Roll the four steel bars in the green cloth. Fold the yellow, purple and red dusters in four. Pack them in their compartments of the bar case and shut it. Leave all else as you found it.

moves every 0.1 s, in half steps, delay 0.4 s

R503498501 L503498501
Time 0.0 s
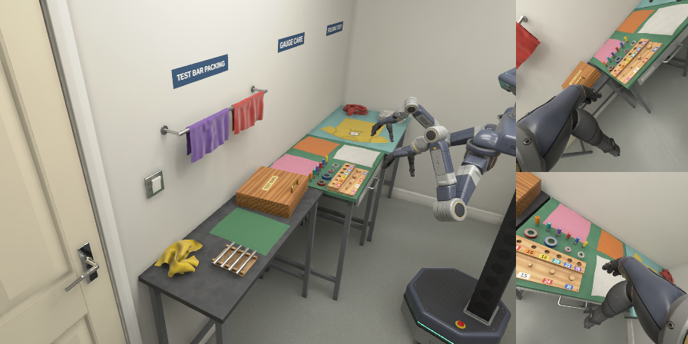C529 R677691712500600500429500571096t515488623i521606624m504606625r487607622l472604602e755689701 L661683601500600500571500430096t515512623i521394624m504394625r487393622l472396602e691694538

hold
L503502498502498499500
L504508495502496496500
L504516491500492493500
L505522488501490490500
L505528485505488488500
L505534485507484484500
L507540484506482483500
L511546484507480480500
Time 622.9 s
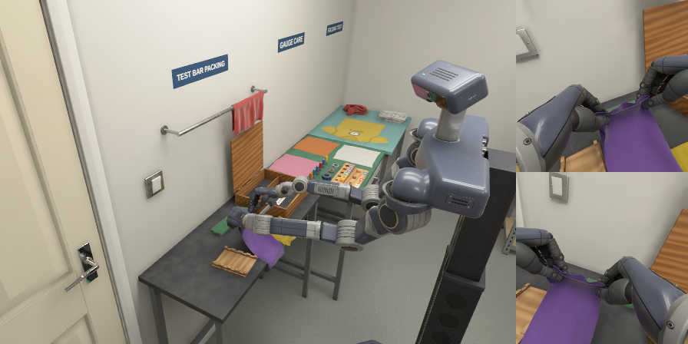C529 R498718572448582476420463546000t514542625i520554626m502549627r488547622l472549609e622695558 L485719551495582557580538453000t515459625i520446626m504449627r487453622l472451609e583686487

R504498495 L505496497
R514498492501500502500 L511498491501500502500
R521498488 L520500486
R524500486501500502500 L526502485501500502500
R528502484502500503500 L529502483502500503500
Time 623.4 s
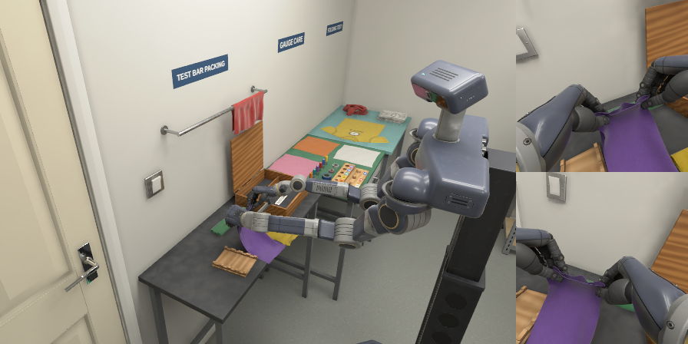C529 R496718573448582476420463547000t514542625i520554626m502549627r488547622l472549609e621694558 L484718552495582557581537454000t515459625i520446626m504449627r487453622l472451609e581685489

R531504482502500503500 L529504483502500503500
R531506482502500503500 L529504483502500503500
R528508481502500503500 L529506483502500503500
R527510482502500503500 L529510483502502503500
R527512482502500503500 L528514484502502503500
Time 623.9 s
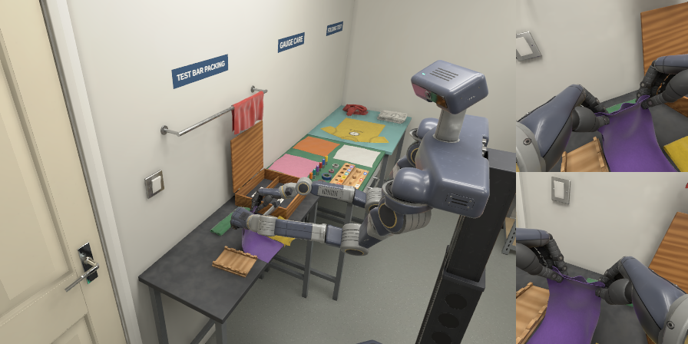C529 R502718570446581477421460546000t514542625i520554626m502549627r488547622l472549609e626697555 L490718548493581558580539454000t515459625i520446626m504449627r487453622l472451609e587689486

R527516482502500503500 L527516482502500503500
R526518485503500505500 L528518484505500504500
R526520485503500505500 L526520485505500504500e522516473
R525522483502500503500 L526522485502500503500
R526522485502500503500 L526520485502500503500
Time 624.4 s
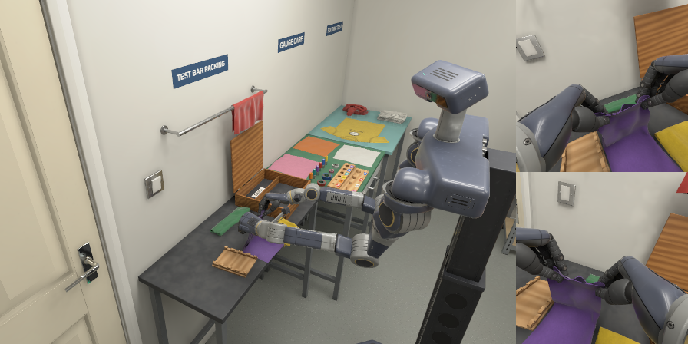C529 R509721565443580479422457546000t514542625i520554626m502549627r488547622l472549609e634701550 L497721544491580559578543455000t515459625i520446626m504449627r487453622l472451609e594695478

R524520486503500505500 L524520486503500505500
R523520484504498507500 L523522484503500505500
R524522486504500507500 L524522486503500505500
R524524486503500505500 L525522488504500507500
R523524484503500505500 L524524486504500507500
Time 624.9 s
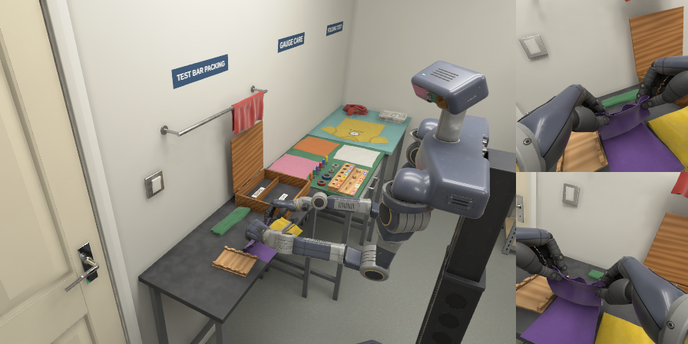C529 R516727562440578481424453545000t514542625i520554626m502549627r488547622l472549609e642703544 L504727540487578561577547456000t515459625i520446626m504449627r487453622l472451609e600700469

R522522487504500507500 L522526487503500505500
R520522486504498507500 L521524488503500505500
R517520490503498505500e517498509 L519518489503500505500
R515516494502500503500e512498509 L514514492503500505500
R512514493502500503500e508500493 L513512495503502505500
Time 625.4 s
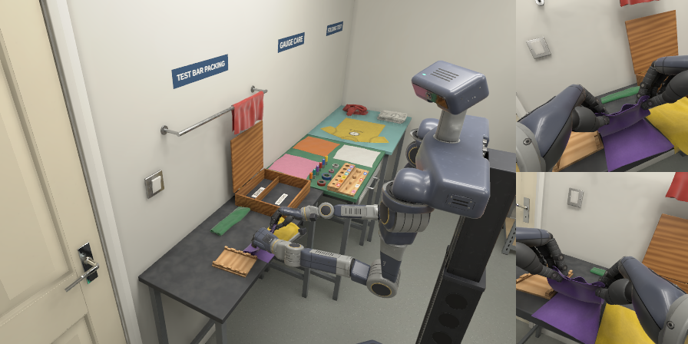C529 R522733558436575483427447543000t514542625i520554626m502549627r488547622l472549609e649704540 L510733537483575564574553458000t515459625i520446626m504449627r487453622l472451609e604703456

R511514491502500503500 L512514493503500505500
R512516488503498505500 L514518492503500505500
R516518491506500506500 L516520491503500505500
R515516494506502506500 L514516492503500505500
R511512496503500505500 L510510494
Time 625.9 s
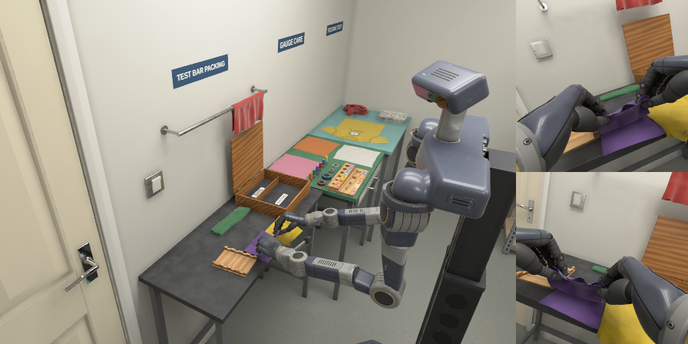C529 R525738556433572484429443542000t514542625i520554626m502549627r488547622l472549609e653704539 L513738535479572566571557459000t515459625i520446626m504449627r487453622l472451609e604704448

L507506496501500502500
R503502501
hold
hold
R498490501499500498500 L499490503
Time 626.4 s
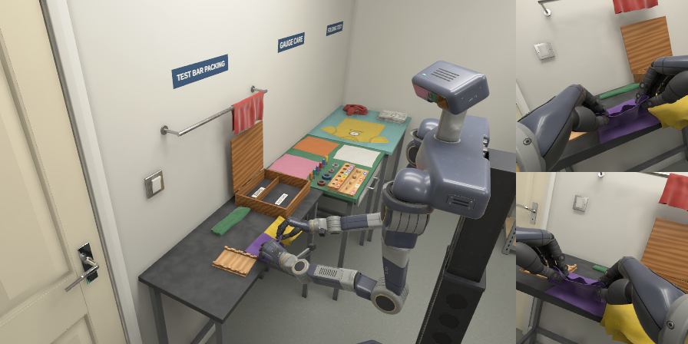C529 R528742554429570487432439540000t514542625i520554626m502549627r488547622l472549609e655705533 L516742533477570567569561460000t515459625i520446626m504449627r487453622l472451609e604705443

R496482505 L496482505499500498500
R493476509498500497500 L494476506500500496500
R492472510497500495500 L492474510499502494500
R492474510497500495500 L490474511497502495500
R490476511497500495500 L488476507498500497500
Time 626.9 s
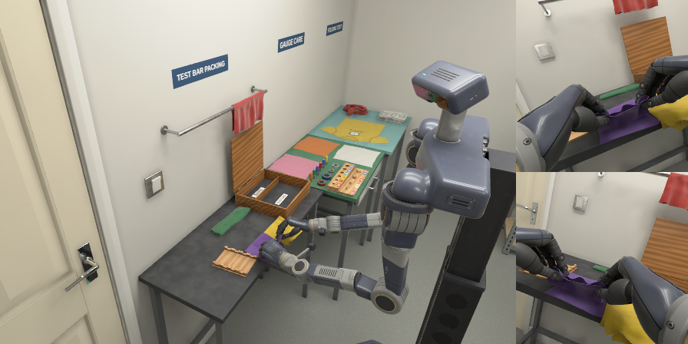C529 R528741554430570486431439540000t514542625i520554626m502549627r488547622l472549609e655705534 L516741534477570567569561461000t515459625i520446626m504449627r487453622l472451609e604705443

R489476509497500495500 L490478506498500497500
R486474508497500495500 L486474508497500495500
R483472507496500493500 L484472512496500493500
R479470512496500493500 L479470512496500493500
R475472517495502491500 L476470514496500493500
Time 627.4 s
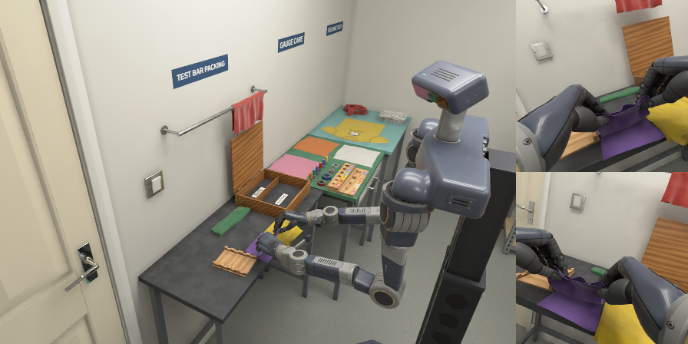C529 R525735557433573484429443541000t514542625i520554626m502549627r488547622l472549609e653705538 L513735536480572566571557459000t515459625i520446626m504449627r487453622l472451609e604704447

R473472518495502491500 L471474514495500491500
R472476516495500491500 L471478514493500492500
R471480517496500493500 L471480517494500494500
R471484517 L471482517497500495500
R471488517499500498500 L471486517
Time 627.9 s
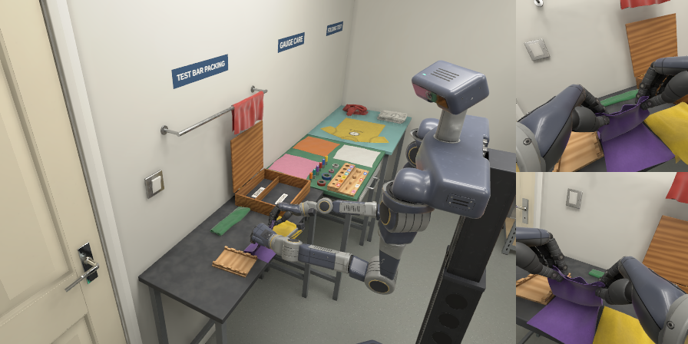C529 R518727561439577481425451544000t514542625i520554626m502549627r488547622l472549609e646704543 L506728540486576563575550456000t515459625i520446626m504449627r487453622l472451609e602702463

R472490516498500497500 L472488516499500498500
R476492514 L476492514
R481494511 L481494511499500498500e482482529
R491498505 L491500505
R502504499 L501504497501498502500
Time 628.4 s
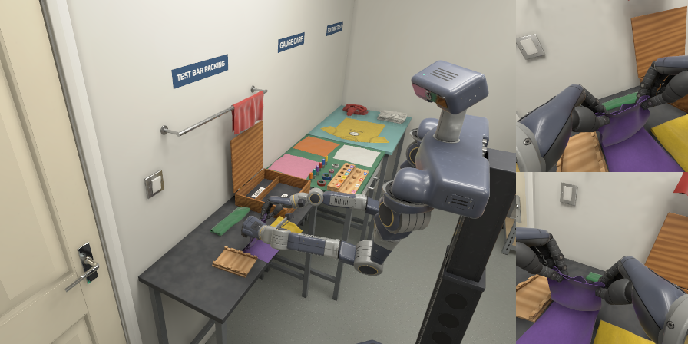C529 R511724565442579479423455545000t514542625i520554626m502549627r488547622l472549609e638702549 L499724544490579561577545455000t515459625i520446626m504449627r487453622l472451609e596698473

R510510494501500502500 L509510492502498503500
R513514490502500503500 L514512492503500505500
R515516489503500505500 L516516491503500505500
R517520490504500507500 L518520492503500505500
R519520489504500507500 L519522489503500505500
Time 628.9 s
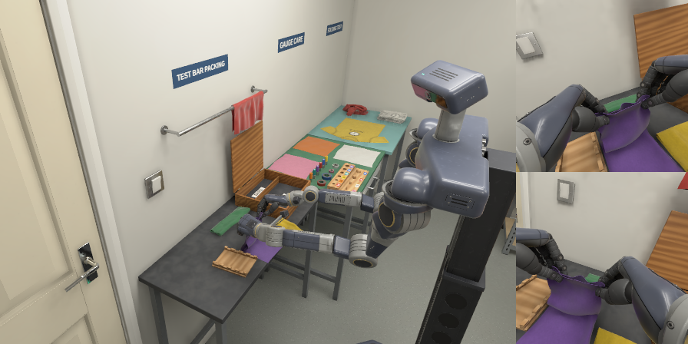C529 R508724568442579479423455545000t514542625i520554626m502549627r488547622l472549609e634700553 L495724546490579561578545455000t515459625i520446626m504449627r487453622l472451609e593695478

R519520489503500505500 L520520486504500507500
R519518489503500505500 L521518488504500507500
R521520488503500505500 L521518488503500505500
R520518486504500507500 L519520489503500505500
R519518489504500507500 L519520489503500505500
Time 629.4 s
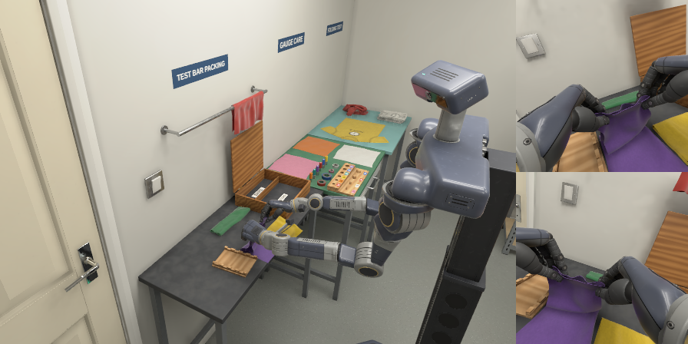C529 R512729565438577481425450544000t514542625i520554626m502549627r488547622l472549609e639702550 L499729544486577563575550457000t515459625i520446626m504449627r487453622l472451609e596698472

R519518489504500507500 L519520489504500507500
R519518489504500507500 L519518489504502507500
R519520489504500507500 L519520489504500507500
R517522490504500507500 L519520489505500509500
R515520489504500507500 L517520490504500507500
